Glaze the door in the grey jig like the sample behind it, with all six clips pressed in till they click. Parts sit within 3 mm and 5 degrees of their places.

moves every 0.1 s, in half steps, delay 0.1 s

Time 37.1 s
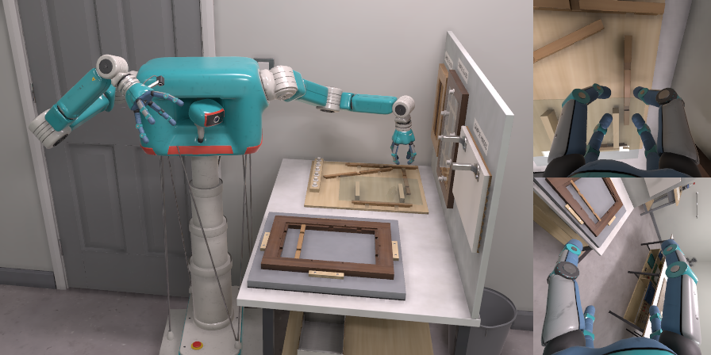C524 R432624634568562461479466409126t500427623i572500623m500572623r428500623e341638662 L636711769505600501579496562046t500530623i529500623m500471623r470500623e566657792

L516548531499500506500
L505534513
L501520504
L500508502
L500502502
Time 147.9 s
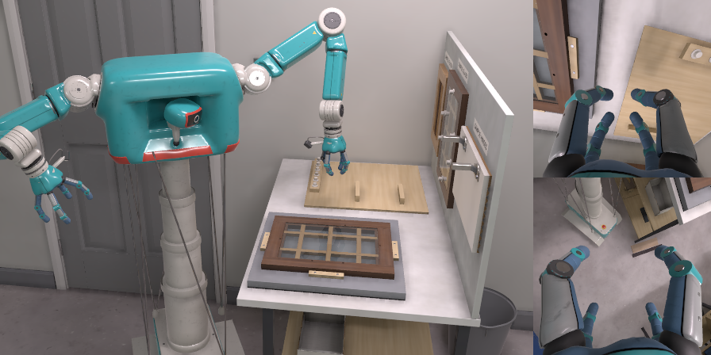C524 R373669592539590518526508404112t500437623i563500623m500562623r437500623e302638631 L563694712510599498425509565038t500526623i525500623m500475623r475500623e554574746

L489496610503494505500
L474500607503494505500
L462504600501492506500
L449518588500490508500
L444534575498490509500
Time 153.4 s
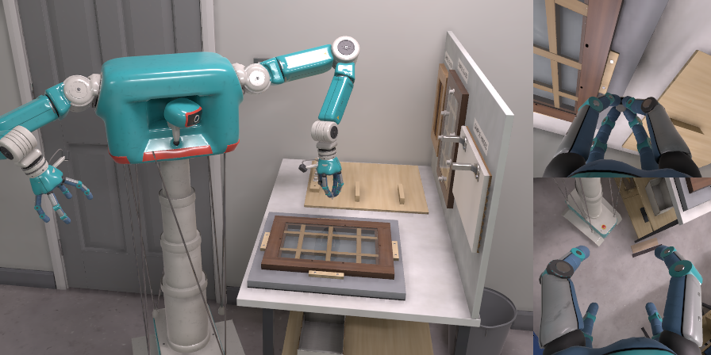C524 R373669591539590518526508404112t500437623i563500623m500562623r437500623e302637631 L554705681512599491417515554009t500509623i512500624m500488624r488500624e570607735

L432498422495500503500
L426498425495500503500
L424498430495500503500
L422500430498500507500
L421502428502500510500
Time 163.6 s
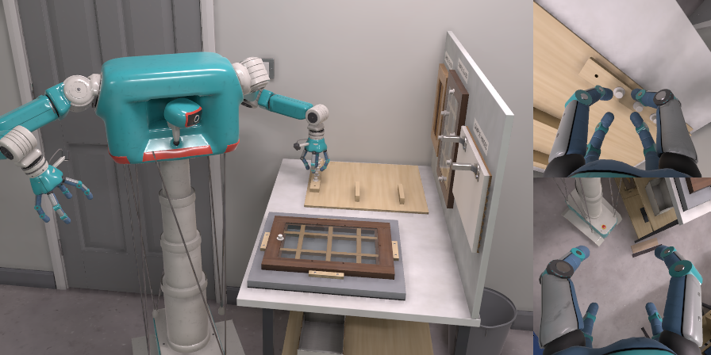C524 R373669592539590518526508404112t500437623i563500623m500562623r437500623e302637631 L550717763500600500403500523038t500526623i526500623m500474623r474500623e486653796

L500500500e496516491
Le499510494
hold
hold
hold
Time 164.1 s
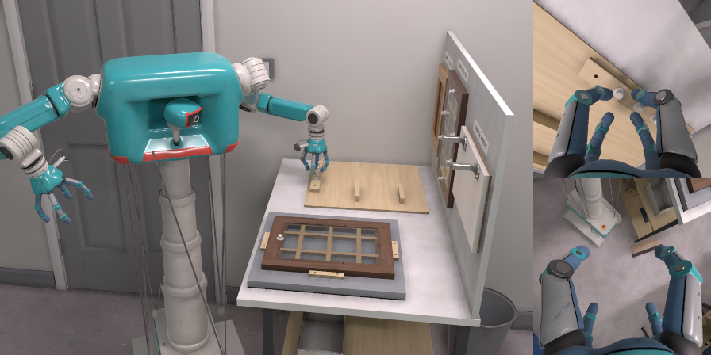C524 R373669592539590518526508404112t500437623i563500623m500562623r437500623e302638631 L550717763500600500403500523038t500526623i526500623m500474623r474500623e485655795

L506520499498500500500t500495500i495500500m500505500r505500500e496524484
L510540498496498499500e493544469
L506542499t500495500i495500500m500505500e491542469
L502528500t500495500i495500500m500505500r505500500e492530477
L500514500t500495500i495500500m500505500r505500500
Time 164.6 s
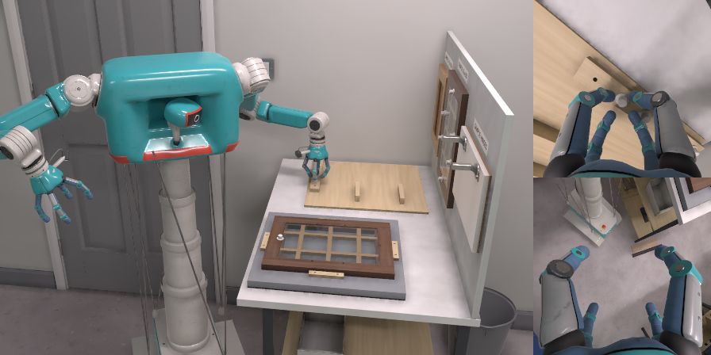C524 R373669592539590518526508404112t500437623i563500623m500562623r437500623e302637631 L551725762500600498403501522028t500520623i521500623m500479623r479500623e483663789

Lt500495500i495500500m500505500r505500500
Lt500495500i495500500m500505500r505500500
Lt500495500i495500500m500505500r505500500
Lt500495500i495500500m500505500r505500500
Lt500495500i495500500m500506500r505500500
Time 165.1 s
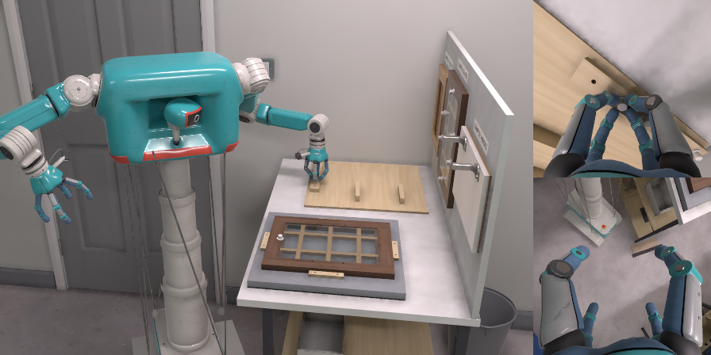C524 R373669592539590518526508404112t500437623i563500623m500562623r437500623e302637631 L551726762501600499403501522013t500513623i514500623m500486623r486500623e483664789

Lt500494500i494500500m500506500r505500500
Lt500500499i494500500m500501500r502500500
Lt500494497i492500496m500508496r508500496
Lt500489493i486500491m500516491r515500491
Lt500484491i480500486m500521486r521500486
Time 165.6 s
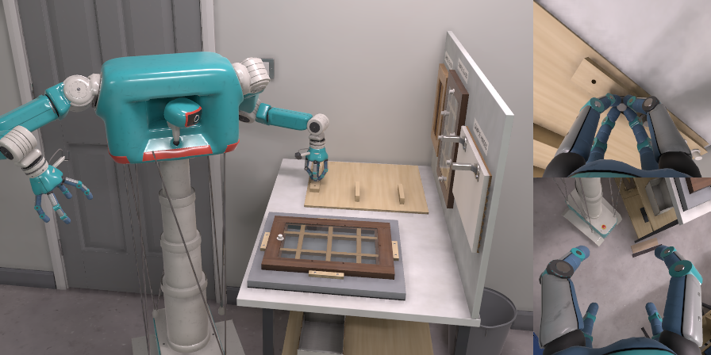C524 R373669592539590518526508404112t500437623i563500623m500562623r437500623e302637631 L551726762501600499403501522010t500511624i511500624m500488624r488500624e483664789

Li481500487r520500487
Lt500486492r519500488
Lm500519488
hold
L500494500
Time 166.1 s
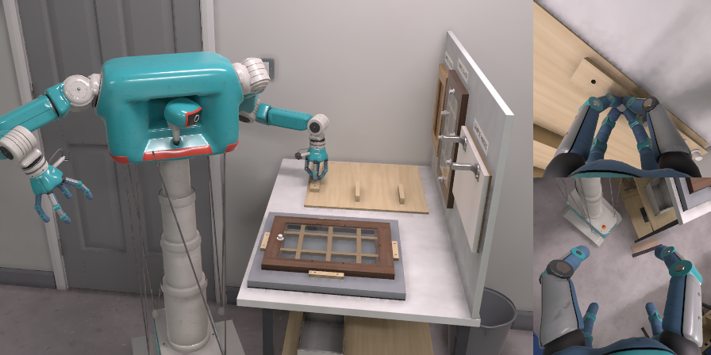C524 R373669592539590518526508404112t500437623i563500623m500562623r437500623e302637631 L551726762501600499403501522008t500510623i511500623m500489623r489500623e483664789

L500472500
L503446495500498500500
L516428480503492495500
L529424458504486491500
L542440436503482489500
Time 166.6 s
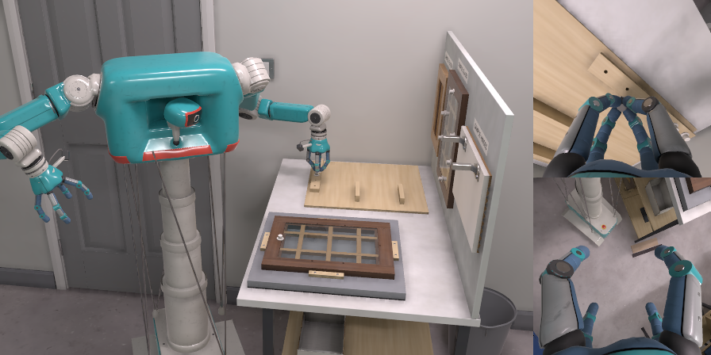C524 R373669592539590518526508404112t500437623i563500623m500562623r437500623e302637631 L553714759503600500402503519008t500510623i511500623m500489623r489500623e485661791

L554458423503480485500
L556474417502478481500
L553484411497478480500e571534460
L548490408493478481500e570524465
L541496406492478483500e569514469
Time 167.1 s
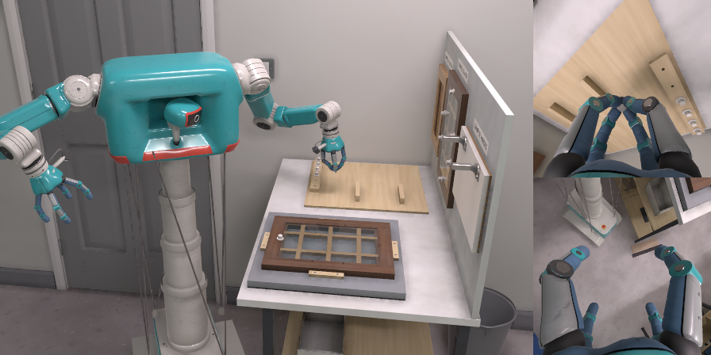C524 R373669592539590518526508404112t500437623i563500623m500562623r437500623e302638631 L568705734519598501402519497008t500510623i511500623m500489623r489500623e506670782

L532500402488476486500e561522454
L525500399485474489500
L520498396482474492500
L518498397482474494500
L518500397480474494500
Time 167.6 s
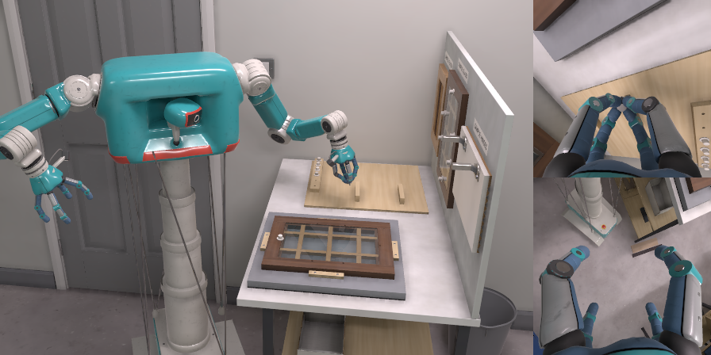C524 R373669591539590518526508404112t500437623i563500623m500562623r437500623e302637631 L575705706528596494408525471008t500510623i511500623m500489623r489500623e519680764

L518500397478472495500
L519498399478472495500
L519498399479472497500
L518498397477474499500
L518498397478474501500e512514413
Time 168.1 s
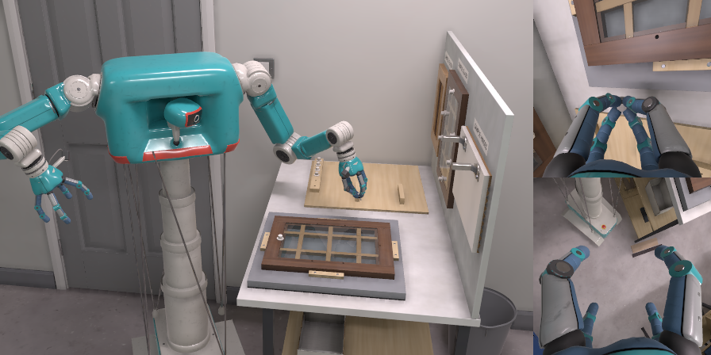C524 R373669591539590518526508404112t500437623i563500623m500562623r437500623e302637631 L581705678533593482419518444008t500510623i511500623m500489623r489500623e524688739

L519498401485474508500
L520498405492474518500
L517500409500476525500
L517500418506480525500
L517500424510482526500
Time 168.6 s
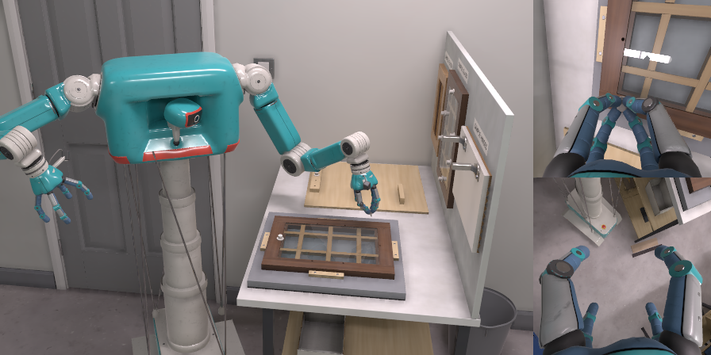C524 R373669591539590518526508404112t500437623i563500623m500562623r437500623e302637631 L585705654522596484432503427008t500510623i511500623m500489623r489500623e529687716

L518504428515482527500
L517510426516484525500
L516518428515484521500
L510528446511488512500
L507532468505492505500
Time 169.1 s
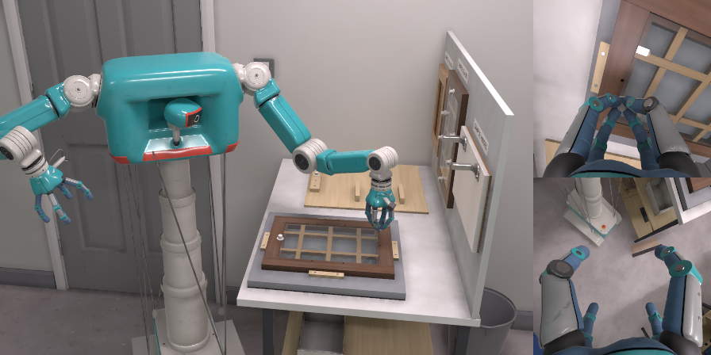C524 R373669591539590518526508404112t500437623i563500623m500562623r437500623e302637631 L588709634501600499443500418008t500510623i511500623m500489623r489500623e538673689

L503526487
L501514498
L499506502
L499502502
Lt500486491i482501488r519501488
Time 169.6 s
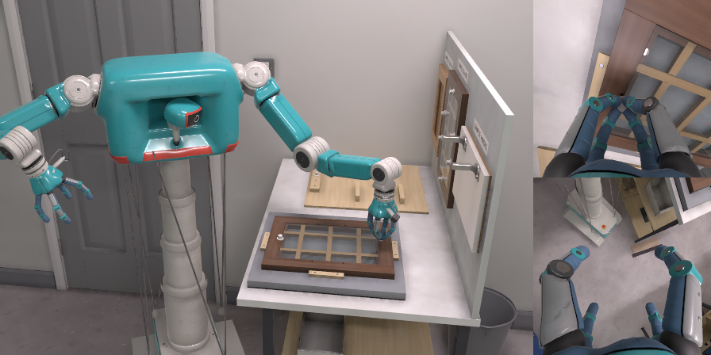C524 R373669591539590518526508404112t500437623i563500623m500562623r437500623e302638631 L589714631500600500445500416008t500510623i511500623m500489623r489500623e539669684

Li482501488r519501488
Li482501489m499519489r519501489
Lt500486492i482501489m499519489r519501488
hold
hold
L499500502
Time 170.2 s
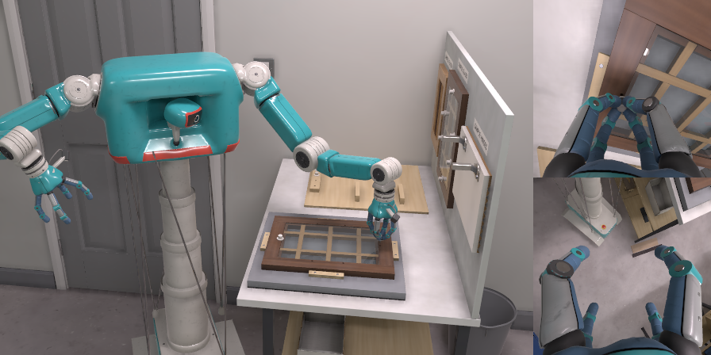C524 R373669591539590518526508404112t500437623i563500623m500562623r437500623e302638631 L589714631500600500445500416008t500510623i511500623m500489623r489500623e539669684

L500504502
L500506502500500498500
L500506502i482501489r519501488
L499508502i482501489m499519488r519501488
L500508500i482501489m499519488r519501488
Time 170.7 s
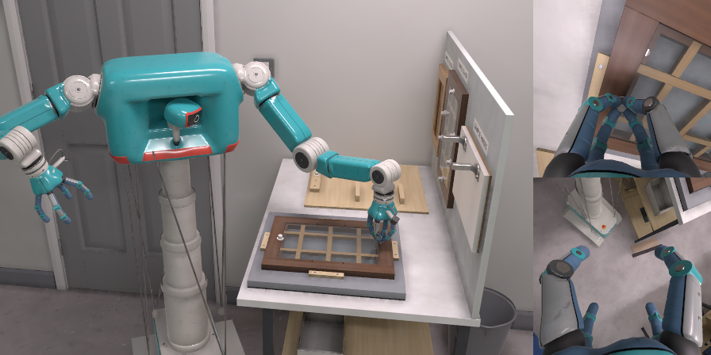C524 R373669591539590518526508404112t500437623i563500623m500562623r437500623e302638631 L589717631501600500445501416008t500510623i511500623m500489623r489500623e539670685

L500510500i482501489m499519488r519501488
L500508500i482501489m499519489r519501488
L499508502i482501489m499519489r519501488
L499510502i482501489m499519489r519501488
L500510502i482501489m499519489r519501488
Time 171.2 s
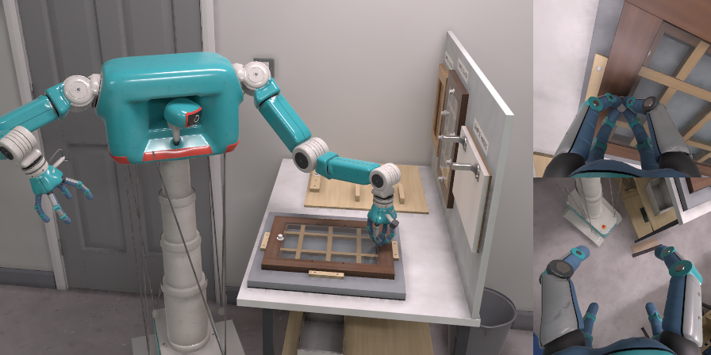C524 R373669591539590518526508404112t500437623i563500623m500562623r437500623e302638631 L589719631501600500445501416008t500510623i511500623m500489623r489500623e538670684

L500508502i482501489m499519488r519501488
L500512502i482501489m499519488r519501488
L500518502i482501489m499519488r519501488
L500522502i482501489m499519489r519501488
L499526502
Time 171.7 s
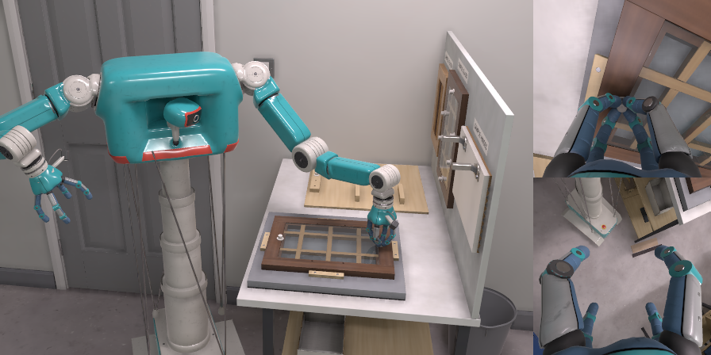C524 R372669592539590518526508404112t500437623i563500623m500562623r437500623e302637631 L589720631502600499445500416008t500510623i510500622m500489623r489500622e538670684

L499530502
L500534502
L500540502
L502502500
hold
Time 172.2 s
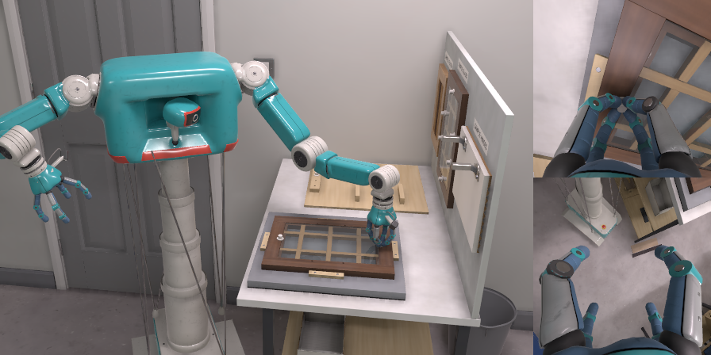C524 R372669592539590518526508404112t500437623i563500623m500562623r437500623e302637631 L589720631502600499445500416008t500510623i510500622m500489622r489500622e539669684

hold
hold
hold
hold
L499500502
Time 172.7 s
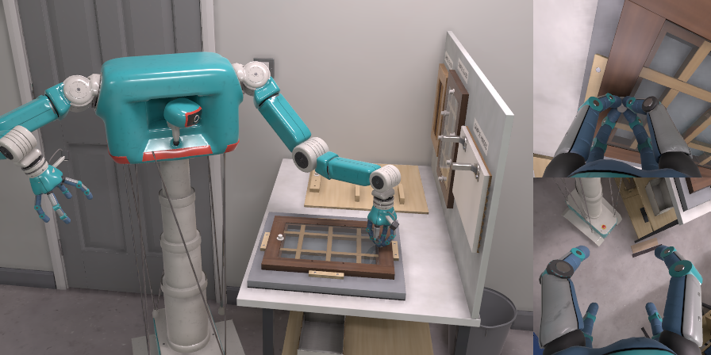C524 R372669592539590518526508404112t500437623i563500623m500562623r437500623e302638631 L589720631501600500445501416008t500510623i510500622m500488623r489500622e538670684

L499496502
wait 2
Li481500488m500520488r519500489
hold
Lt500490494i485500491m500515491r514500492
Lt500496499i495500498m500505498r505500498
Lt500501500i501500500m500499500r499500500
Lt500502500i502500500m500498500r498500500
Lt500503499i503500499m500497499r497500499
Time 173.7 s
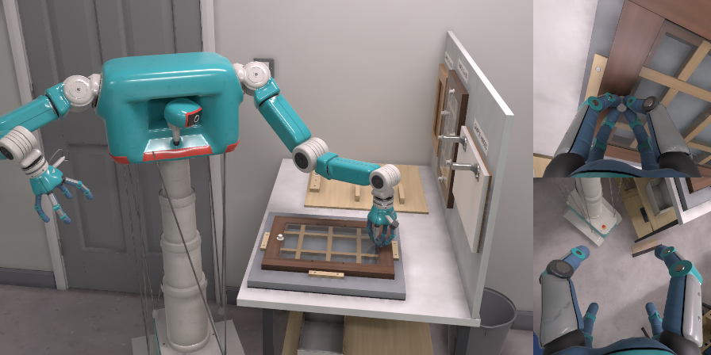C524 R373669591539590518526508404112t500437623i563500623m500562623r437500623e302637631 L589720631501600500445500416011t500511624i512500623m500487623r487500623e538670684

Lt500504499i504500499m500496499r496500499
Lt500513500i512500500m500488500r488500500
hold
L500498500r491500501
hold
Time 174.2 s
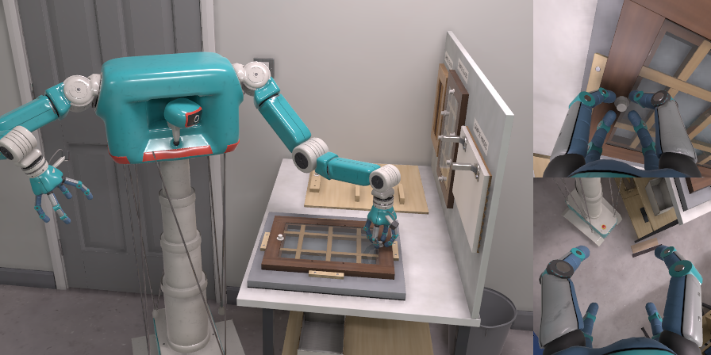C524 R373669591539590518526508404112t500437623i563500623m500562623r437500623e302638631 L589720631501600500445501416035t500524623i523500623m500476623r476500623e538670684

Li502500500
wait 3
L500494502
L499470502
L498446509500500498500
L492440535494500493500
